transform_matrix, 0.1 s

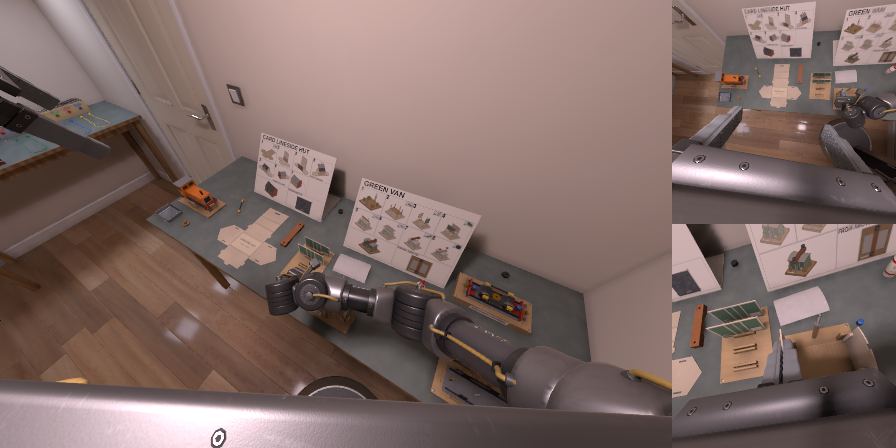R 468 72 134, 62 -33 -71, -47 -88 0, 2. L 405 370 665, 51 -5 -86, -55 -79 -28, 110. Base. Camera 127 4 805, 64 3 -76, 4 -100 0
right matrix: 0.625 -0.471 0.622 0.468 -0.332 -0.882 -0.335 0.072 0.706 0.003 -0.708 0.134; gripper: 0.002
left matrix: 0.661 -0.548 0.512 0.405 -0.612 -0.789 -0.055 0.370 0.434 -0.277 -0.857 0.665; gripper: 0.110
base: 0.000 0.000 0.000

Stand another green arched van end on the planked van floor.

right matrix: 0.626 -0.470 0.622 0.468 -0.332 -0.882 -0.334 0.072 0.706 0.003 -0.708 0.124; gripper: 0.000
left matrix: 0.661 -0.549 0.512 0.405 -0.612 -0.789 -0.054 0.370 0.433 -0.277 -0.858 0.665
